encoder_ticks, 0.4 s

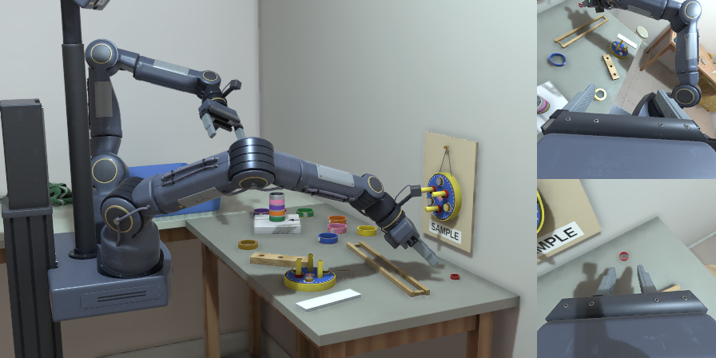R joints 38 55 41 68 84 -38 58, 719 -438 54, 65 -28 -70, -40 -92 0, 38. L joints -15 3 -3 107 36 65 120, 371 37 289, 2 -80 -60, -86 -33 40, 110. Torso joints 435. Base. Camera -172 -1765 579, 34 92 -21, 94 -35 -1
2475,2674,2517,2817,3009,1611,2704,38,1876,2085,2017,3269,2456,2786,3409,110,435,0,0,2048

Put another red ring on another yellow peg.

2443,2773,2556,2624,3098,1618,2483,38,1876,2085,2017,3270,2456,2786,3408,110,436,0,0,2048
